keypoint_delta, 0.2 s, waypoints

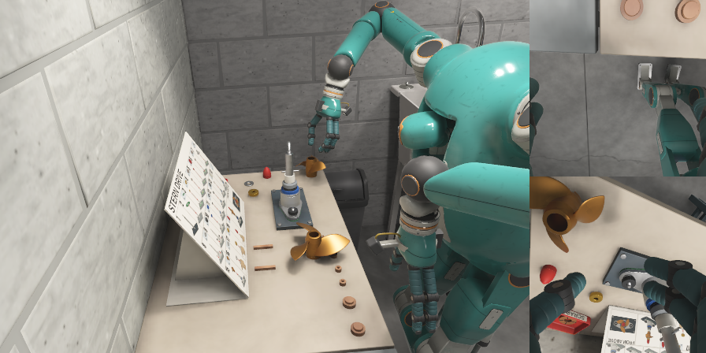R 137 513 1141, -28 94 -18, 49 -2 -87, 50, tips 0 -36 146, 12 30 147, -12 30 147. L 231 546 547, 0 100 0, -5 0 100, 126, tips 0 75 145, 12 -74 147, -12 -74 147. Base. Camera 1453, -3 47 88, 100 5 0

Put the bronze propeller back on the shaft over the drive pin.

R508511532489494482494496496t500502499i500498499m500498500 B500500500
